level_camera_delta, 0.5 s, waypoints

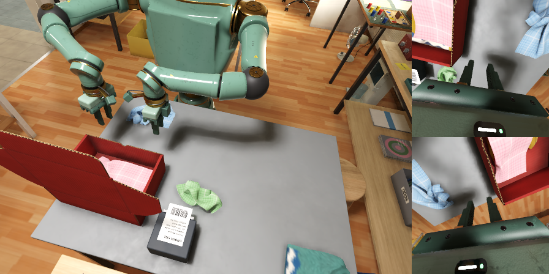R -323 619 553, -3 100 -6, -45 -6 -89, 30. L -132 627 526, -2 100 -6, 24 6 97, 29. Base. Camera 784, 5 79 62, 100 -6 0

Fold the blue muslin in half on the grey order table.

R500536594505557496497 L507578620506500499497 B500500500
